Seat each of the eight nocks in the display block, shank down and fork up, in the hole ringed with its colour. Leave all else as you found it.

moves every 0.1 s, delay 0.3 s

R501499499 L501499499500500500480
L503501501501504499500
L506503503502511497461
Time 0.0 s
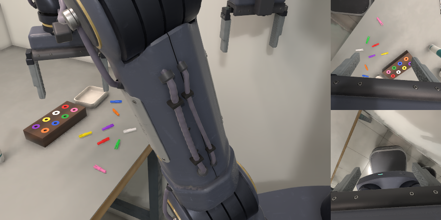C534 R550571417500600500598500521110e620515380 L458580383500600500402500479110e495514315

L510506506503518494500
L513509508505524492460
L516513510507529491463
L517514511509532491460
L519516513512534491472
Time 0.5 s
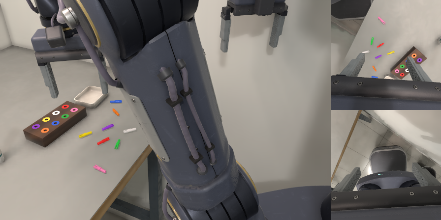C534 R550571417500600500598500521110e620515380 L462583386509600503401509505074e494514316

L519518513514534491474
L520519513515534492500
L519520513516532493500
L519522513516530494500
L517524511515526495500
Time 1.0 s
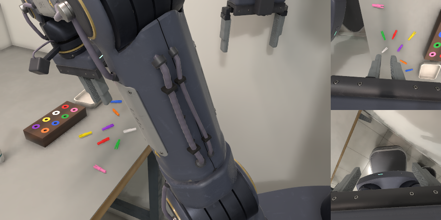C534 R550571417500600500598500521110e620515380 L470592392529595512421517560019e492514320

L515523509512519497500
L512524508509513498500
L509521505505507499500
L505517502
L503510501
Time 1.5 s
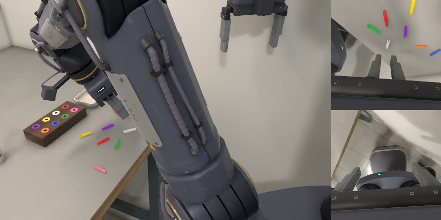C534 R550571417500600500598500521110e620515380 L480606399546587518461501592019e488516330

hold
L501500499
hold
hold
hold
hold
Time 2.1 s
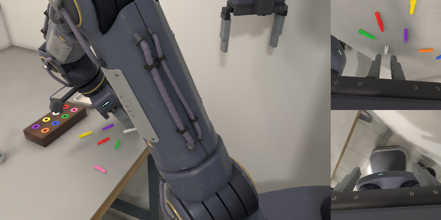C534 R550571417500600500598500521110e620515380 L481611400546587519462500593019e486516333

L501498499
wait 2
L501500499
L501506499
L502511499
L501511500
L501509500
L501506500
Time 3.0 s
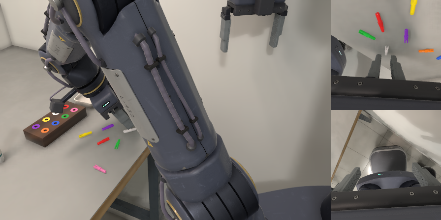C534 R550571417500600500598500521110e620515380 L481612400546587519463500593019e486516333

L501503499
hold
hold
L501500499500500500480
hold
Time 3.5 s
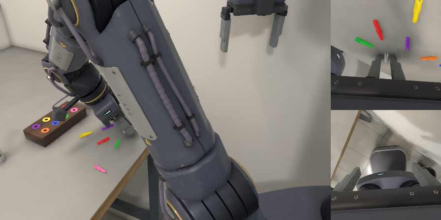C534 R550571417500600500598500521110e620515380 L481617400546587519463500593019e485517336

hold
hold
hold
hold
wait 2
L497489501500500502500
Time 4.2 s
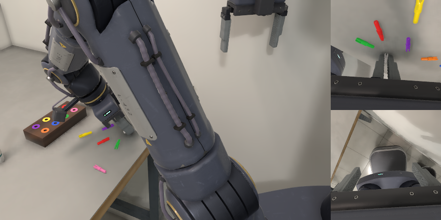C534 R550571417500600500598500521110e620515380 L481617400546587519463500593006e485517336

L491479502499500505500
L482475503495501515500
L473476505491501525500
L467478507488501533500
L465482507487501537500
L464486508487501539500
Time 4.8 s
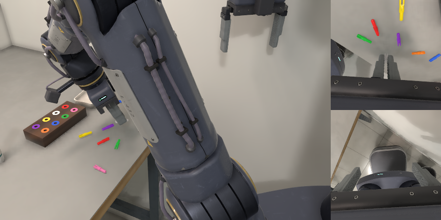C534 R550571417500600500598500521110e620515380 L473607402526596512464499593006e488516332

L464488508486501540500
L464491508486501539500
L465493508486501538500
L467496507487501534500
L471500507488501530500
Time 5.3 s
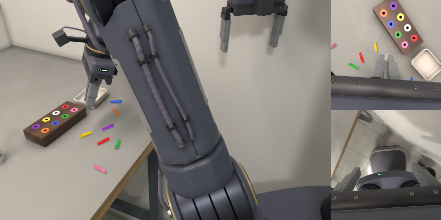C534 R550571417500600500598500521110e620515380 L454600406457590487467498594006e489516343

L473505505490501525500
L477509505493501519500
L484512502496500510500
L491513500498500504500
L497508499
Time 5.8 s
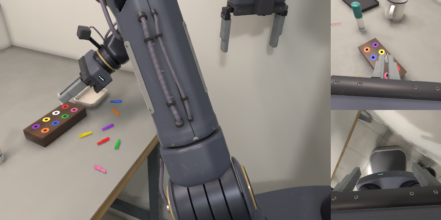C534 R551571417500600500598500521110e620515380 L438602410419553474469499595006e492522364

hold
hold
hold
L501501500
L501503500
L501504500
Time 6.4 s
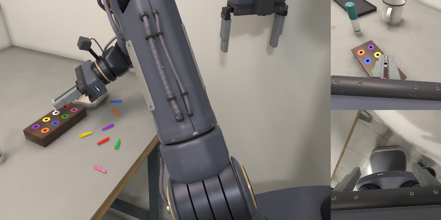C534 R551571417500600500598500521110e620515380 L435605411418550473469500595006e492524368

hold
L500501499
L500501499
L501502499
L501502499
